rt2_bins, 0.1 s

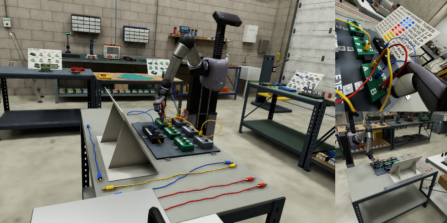R 281 -439 79, 20 13 -97, 61 -79 2, 3, tips 14 28 104, 14 50 105, 6 38 53, -8 36 47. Base. Camera 1590 -775 503, -92 27 -29, 25 96 8

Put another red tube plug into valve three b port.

0 128 128 128 128 128 128 255 128 129 128 128 127 127 128 128 128 128 128 128 128 128 128
